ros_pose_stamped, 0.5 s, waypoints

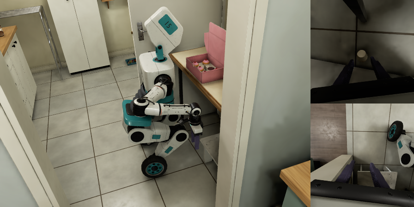R 160 -510 574, 0 0 -100, 0 100 0, 55. L 225 366 86, 16 10 -98, -93 -32 -18, 60. Base. Camera -189 -1641 1679, 10 83 -56, 98 -18 -9
right_pose: {position: {x: 0.1598, y: -0.5102, z: 0.5743}, orientation: {x: -0.001, y: 1.000, z: 0.001, w: 0.001}}
right_gripper: {position: 0.0551}
left_pose: {position: {x: 0.2255, y: 0.3665, z: 0.0859}, orientation: {x: -0.813, y: 0.575, z: -0.035, w: 0.088}}
left_gripper: {position: 0.0604}
base: {forward: 0.0000, left: 0.0000, turn_left: 0.000}

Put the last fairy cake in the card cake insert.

right_pose: {position: {x: 0.1597, y: -0.5104, z: 0.5735}, orientation: {x: -0.001, y: 1.000, z: 0.001, w: 0.000}}
left_pose: {position: {x: 0.2354, y: 0.3745, z: 0.0217}, orientation: {x: -0.815, y: 0.572, z: -0.034, w: 0.092}}
left_gripper: {position: 0.0574}
base: {forward: -0.0002, left: 0.0000, turn_left: 0.000}
